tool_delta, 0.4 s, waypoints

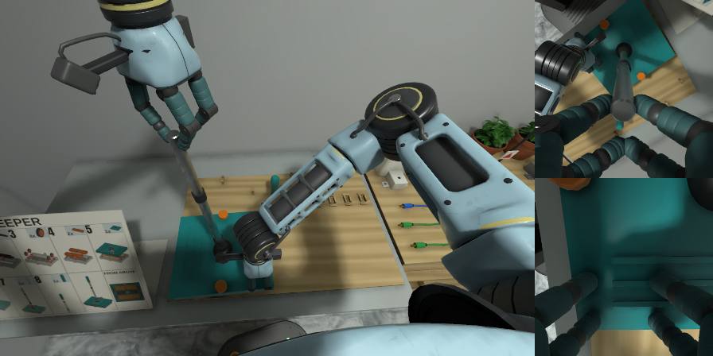R -22 607 167, -1 100 0, -10 0 100, 40, tips 19 -28 131, 19 28 131, -19 28 131, -19 -28 131. L -116 206 245, 0 100 0, -85 0 52, 11, tips 19 13 131, 19 -14 131, -19 -4 127, -19 6 127. Base. Camera 686, 0 79 61, 100 0 0

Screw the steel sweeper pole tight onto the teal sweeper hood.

R499500501500500500501t500500500i500500500m500500500r500499501 L509484501500500620489t500477488i500535478m500522485r500478486 B500500500
